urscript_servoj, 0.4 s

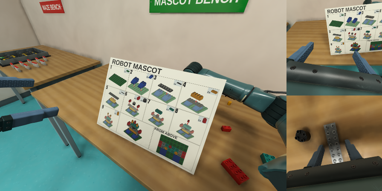R joints 69 57 -65 86 -121 93 78, 541 -426 19, 19 -28 -94, -81 -59 1, 58. L joints 45 46 -7 139 -102 81 0, 404 139 255, 61 -67 -42, -79 -54 -28, 110. Torso joints 249. Base. Camera 114 -27 415, 79 -25 -57, -30 -95 0
servoj([1.2069, 1.0017, -1.1387, 1.5020, -2.1121, 1.6164, 1.3560]) # right
rq_move(120) # right
servoj([0.7833, 0.8031, -0.1300, 2.4196, -1.7863, 1.4161, -0.0072]) # left
rq_move(0) # left
set_torso([0.249])
set_base([0.000, 0.000, 0.0000])

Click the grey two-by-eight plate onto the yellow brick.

servoj([1.2021, 1.0006, -1.1405, 1.5005, -2.1148, 1.6098, 1.3573]) # right
rq_move(213) # right
